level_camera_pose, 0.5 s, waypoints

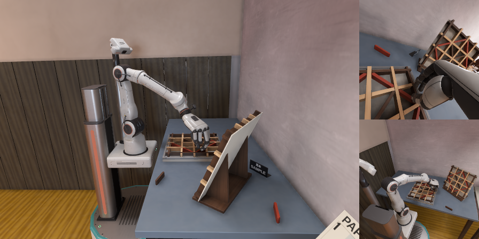R 107 482 1045, 6 100 -6, 67 -9 -74, 16, tips 23 46 177, 34 84 178, 9 84 178, -14 57 94, -30 55 84. Base. Camera 554, -1 29 96, 100 3 0
R527620511506600494567491426016t500500500i500500500m500500500r500500500l500500500 B500500500

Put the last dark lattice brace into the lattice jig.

R494617478506600496585493448013t498503499i500499500
